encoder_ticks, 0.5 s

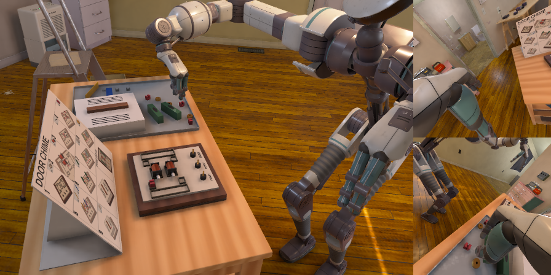R joints 122 102 -92 109 126 -79 -82, 459 -556 73, 0 0 -100, 11 99 0, 11, tips 21 36 153, 23 80 155, 9 55 93. L joints 128 70 -65 129 76 -94 61, 616 291 295, 0 0 -100, -100 -9 0, 119, tips 22 14 152, 30 -130 154, 6 -130 154. Torso joints 317. Base. Camera 1180 471 732, -54 -62 -57, -78 63 5
3439,3212,1004,3284,3482,1147,1115,11,21,36,153,23,80,155,9,55,93,3504,2849,1306,3520,2908,981,2737,119,22,14,152,30,-130,154,6,-130,154,317,0,0,2048

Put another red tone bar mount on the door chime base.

3429,3215,997,3278,3479,1148,1095,11,21,36,153,23,80,155,9,55,93,3505,2848,1306,3519,2908,980,2737,119,22,14,152,30,-130,154,6,-130,154,317,0,0,2048
